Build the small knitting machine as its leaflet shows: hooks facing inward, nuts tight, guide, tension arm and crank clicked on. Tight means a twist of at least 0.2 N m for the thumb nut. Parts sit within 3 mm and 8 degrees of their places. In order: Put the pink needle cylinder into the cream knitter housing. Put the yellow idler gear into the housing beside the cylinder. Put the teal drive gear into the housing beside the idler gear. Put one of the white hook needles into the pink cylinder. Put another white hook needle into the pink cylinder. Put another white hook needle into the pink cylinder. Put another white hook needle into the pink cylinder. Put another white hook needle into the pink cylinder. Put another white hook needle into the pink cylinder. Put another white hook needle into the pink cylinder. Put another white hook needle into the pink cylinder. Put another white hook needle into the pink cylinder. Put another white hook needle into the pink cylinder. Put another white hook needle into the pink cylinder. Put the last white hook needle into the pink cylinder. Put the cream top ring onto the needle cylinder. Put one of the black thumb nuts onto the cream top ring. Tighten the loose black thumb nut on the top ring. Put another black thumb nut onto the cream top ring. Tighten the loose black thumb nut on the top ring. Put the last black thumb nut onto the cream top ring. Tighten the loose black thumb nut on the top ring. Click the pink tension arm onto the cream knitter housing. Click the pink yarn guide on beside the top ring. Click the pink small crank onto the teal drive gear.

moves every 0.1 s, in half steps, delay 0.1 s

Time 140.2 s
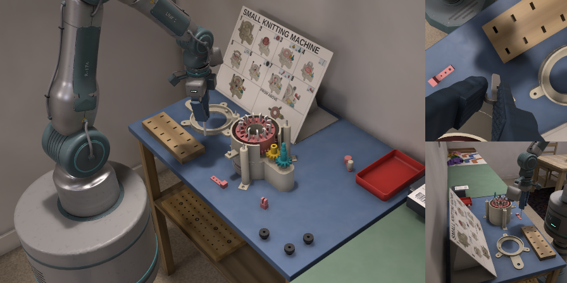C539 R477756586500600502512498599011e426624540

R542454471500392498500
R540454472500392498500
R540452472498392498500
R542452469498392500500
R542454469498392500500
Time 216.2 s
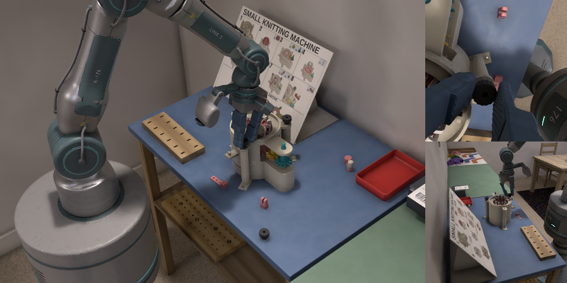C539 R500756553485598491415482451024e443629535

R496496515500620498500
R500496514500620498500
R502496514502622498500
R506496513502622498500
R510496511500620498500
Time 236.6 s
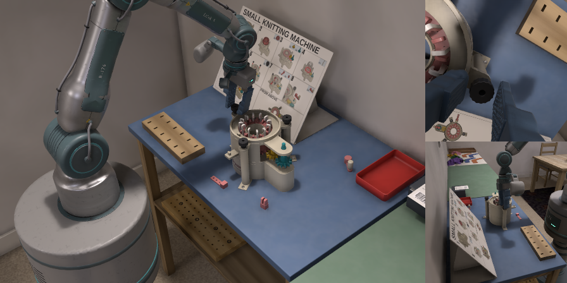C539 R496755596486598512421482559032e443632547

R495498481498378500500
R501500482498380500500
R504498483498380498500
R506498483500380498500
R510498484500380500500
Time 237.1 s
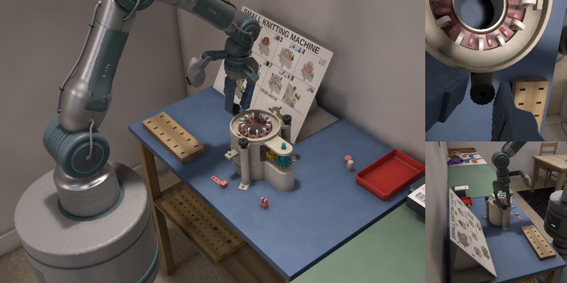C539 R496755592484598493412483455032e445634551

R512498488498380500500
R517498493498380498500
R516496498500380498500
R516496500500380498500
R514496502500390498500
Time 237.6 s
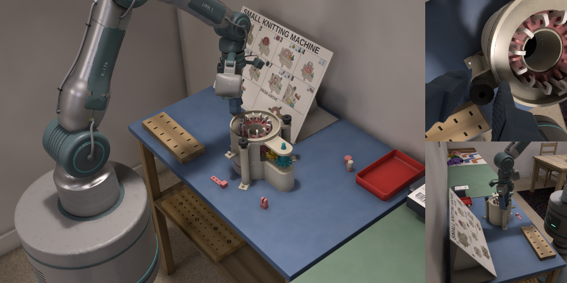C539 R499755589498598482491482402032e441633552

R511498504500406498500
R507498505500436498485
R499498504500470500500
R494498503502510500500
R492498499502550500500
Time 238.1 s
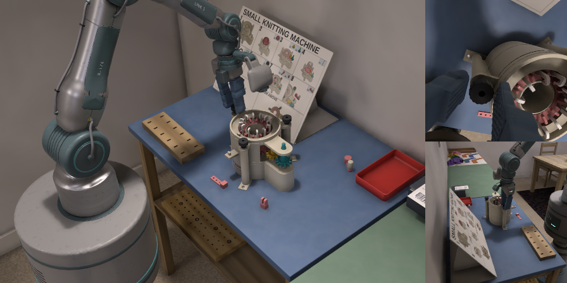C539 R502755591512598487566482427027e438631551

R491498493502582500500
R489498494500606500500
R485498496500618500500
R486498498500622500490
R486498502500622500500
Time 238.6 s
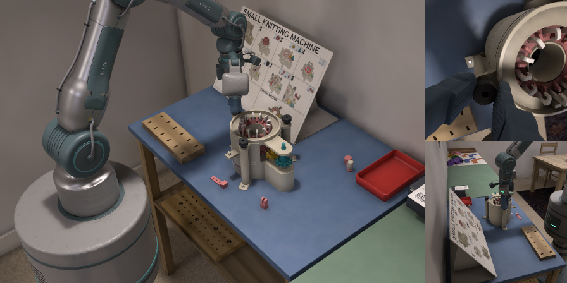C539 R499756590502598482509482402024e441633553

R486498504502622500500
R489498508502622500500
R491498509502622500500
R494498511502622500500
R496498513502622500500
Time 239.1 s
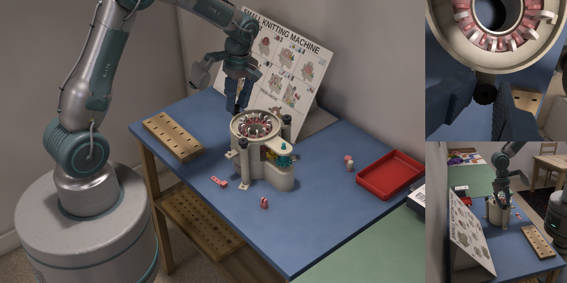C539 R496756592485598491416482448024e445634551

R500498514502622500500
R502498514502622500500
R506498511502622500500
R510498511500620500500
R511498508500620500500
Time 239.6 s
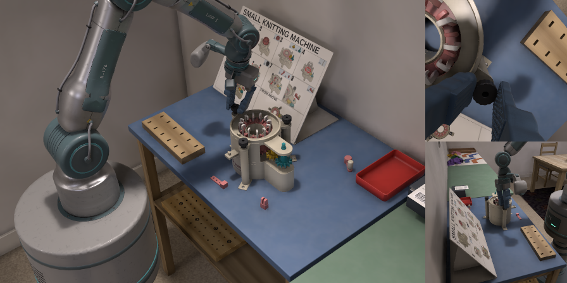C539 R497756596486598512423482562024e444632547

R513498506502620500500
R514498502500618500500
R514498500500614500500
R514498496502610500500
R511498494502604500500
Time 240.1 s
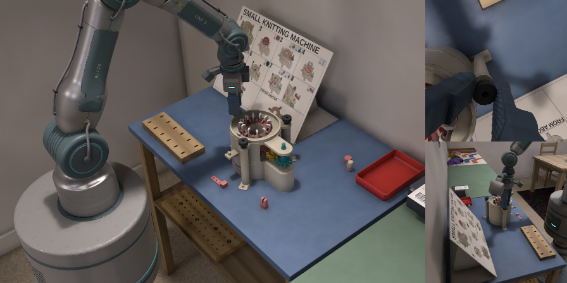C539 R500756597504598518519482596024e439629545

R511498492500600500500
R509498491500600500500
R508498489500600498500
R506498489500602500500
R504498487500604500500
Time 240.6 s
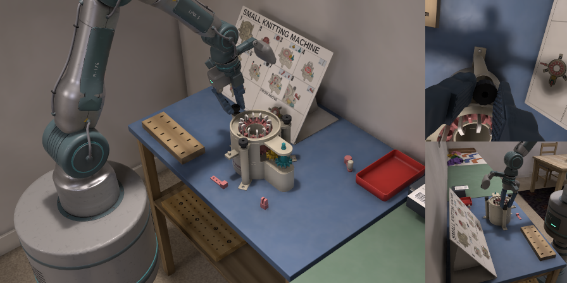C539 R502756595516598510585482549024e436628546

R502498488500602500500
R500498488500592500500
R499498490500574498500
R499498494500540498500
hold
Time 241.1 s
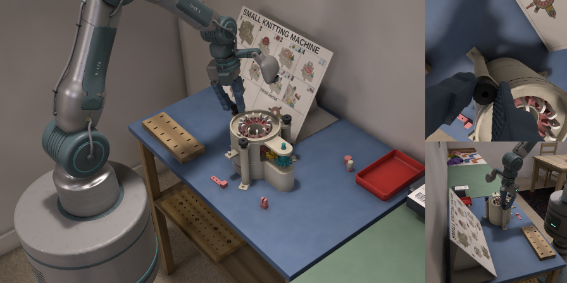C539 R502756592517598493590482460024e437630549

R502498498500502500500
hold
hold
R504496497500498500510
R508496497500494500509
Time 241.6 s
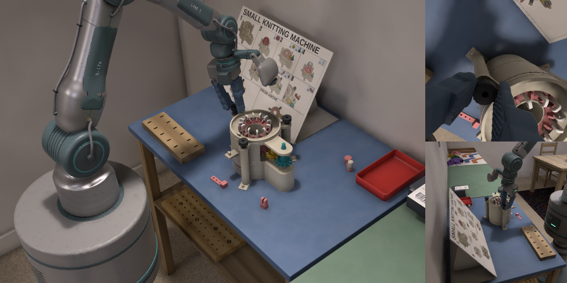C539 R502756592516598492587482454024e437630550

R508496501500468500500
R503498506500436500500
R500496510500410498500
R498498512500398500500
R496498515502394500500
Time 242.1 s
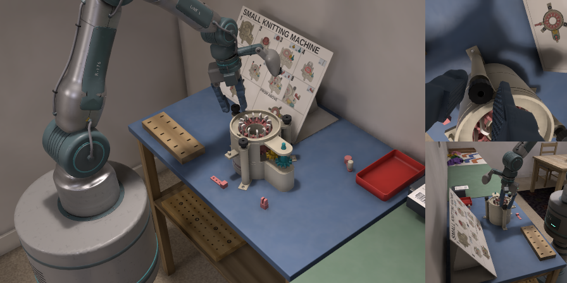C539 R504755594519598501598481503033e436629548

R494498513502396500500
R490496512502398500500
R489496510500400500500
R487498508500400500500
R484498504500396500500
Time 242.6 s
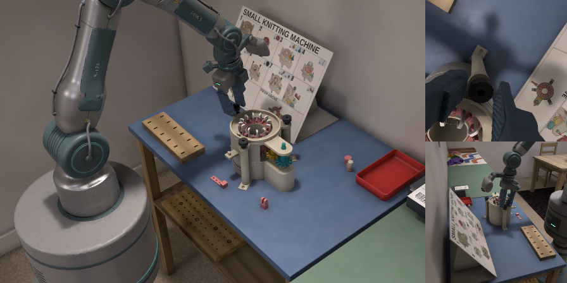C539 R502755597511598515555481581033e437629545

R482498503502392500500
R482498499500386502500
R481498497500382502500
R483498492500380500500
R482498489500378500500
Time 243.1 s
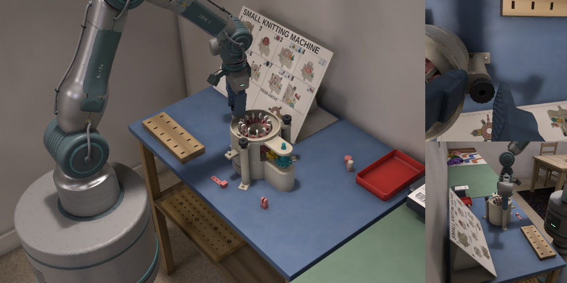C539 R498755597493598517459482589033e441630545

R486498486500378500500
R490498485500380502500
R493498481498380500500
R497498480498380500500
R501498482498380500500
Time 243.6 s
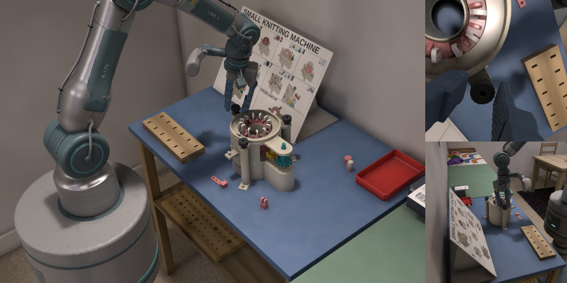C539 R495756594483598501402483502033e444633549

R503498481498380500500
R508498485500380498500
R510498486500380498500
R513498490500380498500
R517498493498380498500
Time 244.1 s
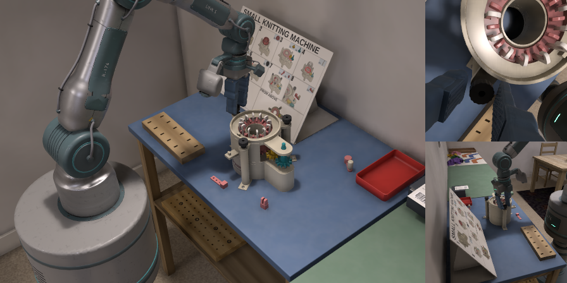C539 R497756590492599485454483413033e444634552

R518498497498380498500
R516498502500380498500
R512496502500394500500
R509496503500412500484
R505498505500446498500
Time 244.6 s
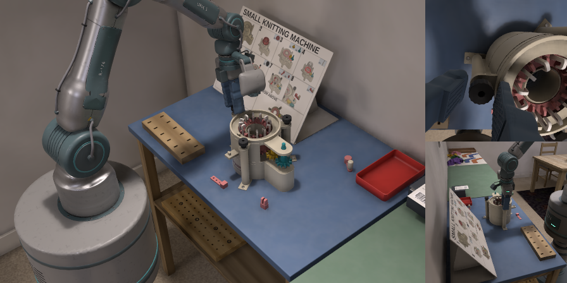C539 R501756590508598484546482413033e440632552

R499498504
R494498501502522498500
R493496495502560500500
R489496494500590502500
R487496494500610502500
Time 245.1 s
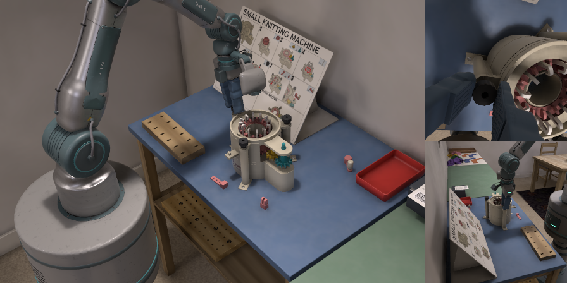C539 R501756590509598484543482411024e439632552

R485496496502620500490
R484496500502622500500
R486496504500622500500
R487496506500622500500
R489496510502622500500
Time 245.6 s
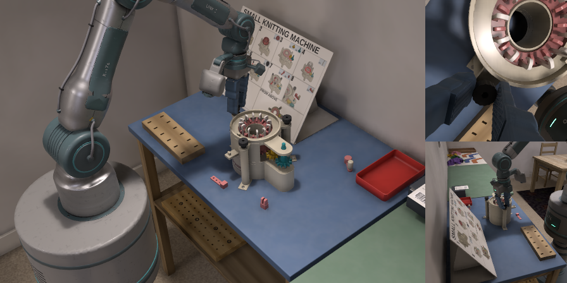C539 R497756591490598486441482421024e444634553

R492496511502622500500
R494496513502620500500
R498496514502620500500
R502496514502620500500
R504496514502620500500
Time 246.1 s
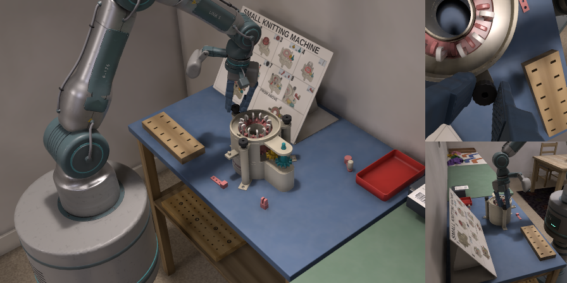C539 R496756594483598503403482518024e445634550

R508496513502620500500
R510496511500620500500
R513496508500620500500
R515496506502620500500
R514496502502616498500
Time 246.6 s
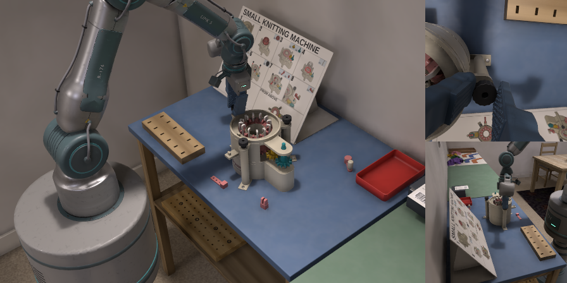C539 R498756597493598517463482591024e442631546

R514496498500612498500
R514496496500608500500
R513496494500604500500
R511496492500600500500
R509496491500600498500
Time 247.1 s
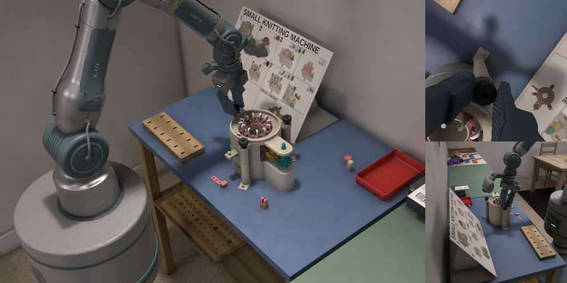C539 R501756596512598514566482573024e437629545

R508496489500600498500
R506496487500602500500
R504496485500604500500
R500496486500598500500
R498496488500588500500
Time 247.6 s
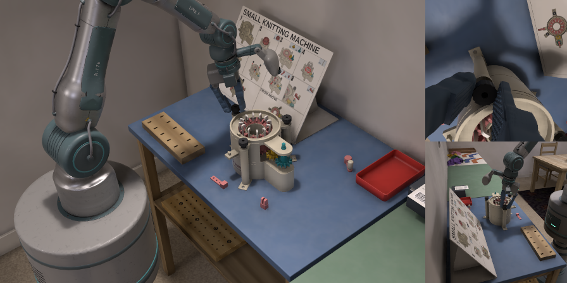C539 R503756593518598499598482490024e436629548

R499496490500564500500
R499496494500530500500
hold
hold
R504496497500500500510
R506494497500494500508
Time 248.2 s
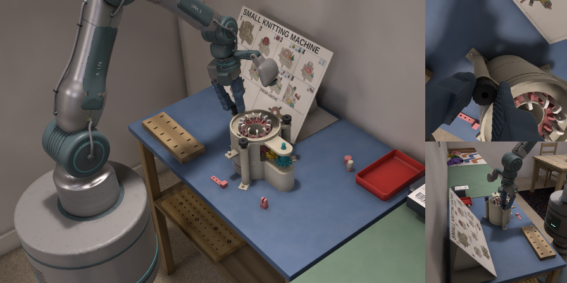C539 R502756592516598493587482455024e437630550

R508494501500466498500
R507496505500436500500
R500498510500412500500
R498498512500398500500
R496496513500394500500
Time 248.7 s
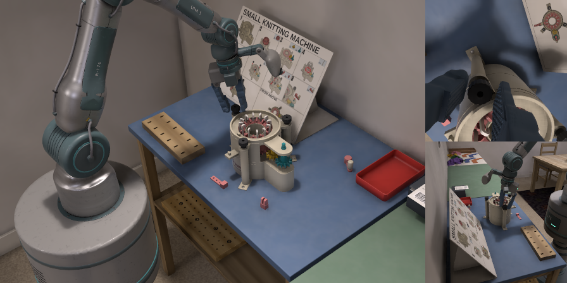C539 R504756594518598501598482502032e436629548

R494496511500396500500
R490498512502398500500
R487498510502400500500
R487498508502398500500
R485496506500394500500
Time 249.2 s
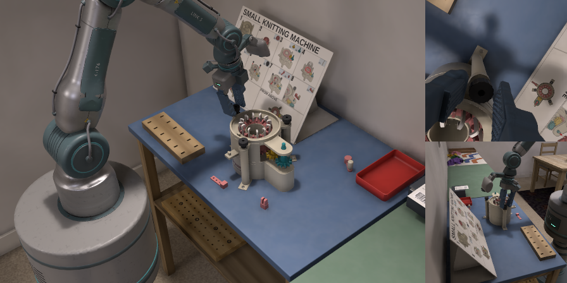C539 R502756597512598514563481575032e437629545

R482498503500392500500
R480498499500386500500
R481498497500382500500
R483498492500380502500
R484498488500380502500
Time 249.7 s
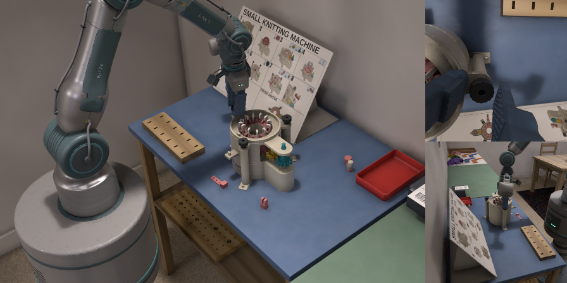C539 R498755597494598517458482589032e441630545

R486498486500380500500
R489498483500378500500
R493498483498378500500
R497498480498380500500
R501498482500380500500
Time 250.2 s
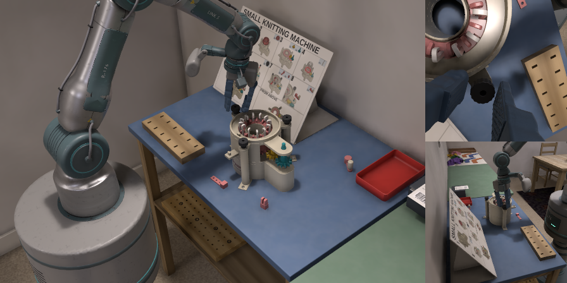C539 R495756594483598501402483502032e445633549

R503498481500380500500
R508498485498380498500
R512498486498380498500
R515498490498380498500
R515498494500380498500
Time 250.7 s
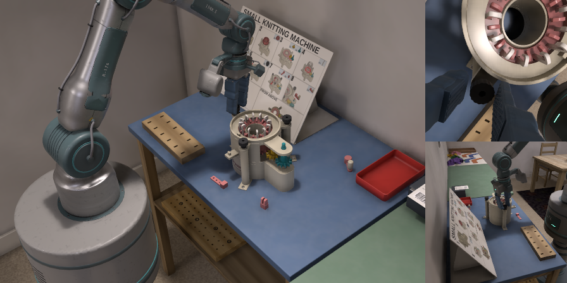C539 R497756590492598485455483413032e444634552

R516496498500380500500
R516496500500382498500
R515498504500394498500
R509498505500412498485
R503498506500446498500
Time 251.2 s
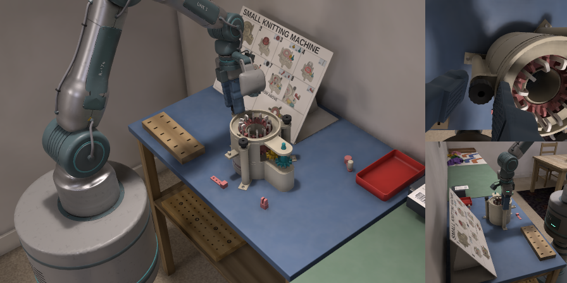C539 R502756590510598485553482417032e440632552

R497498505
R494498499500522500500
R493496493502560500500
R489496494502590500500
R487496494502610500500
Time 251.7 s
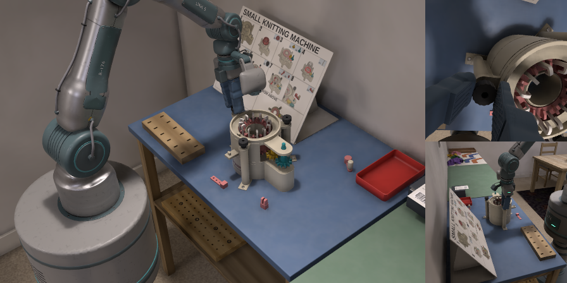C539 R501756591510598485550482415024e439632552

R485496496500620502490
R484496500500620502500
R484496504502620500500
R487496506502620500500
R489496510502620500500
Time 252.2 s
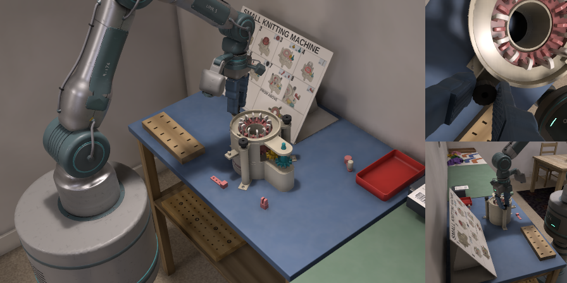C539 R498756590491598484450482415024e444634553

R492496511502620500500
R494496513502620500500
R498496514502620500500
R500496516502622500500
R504496516500622500500
